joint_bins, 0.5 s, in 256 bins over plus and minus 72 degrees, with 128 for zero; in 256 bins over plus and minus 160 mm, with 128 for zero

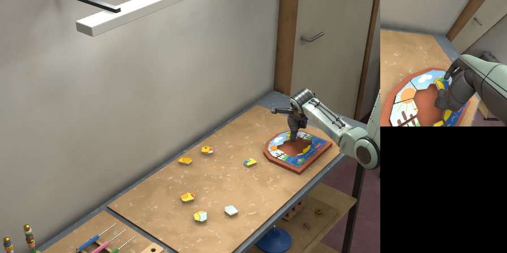R joints 19 2 94 -25 -68 44, 536 -224 59, 1 0 -100, 51 -86 0, 20, tips 23 29 129, 23 82 131, 8 54 76, -14 51 67. Torso joints 778. Base. Camera -359 1302 1227, 58 -61 -54, -74 -68 -2

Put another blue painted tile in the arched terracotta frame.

137 121 133 129 130 126 11 128 128 128 128 128 128 128 128 128 128 128 128 128 128 128 128
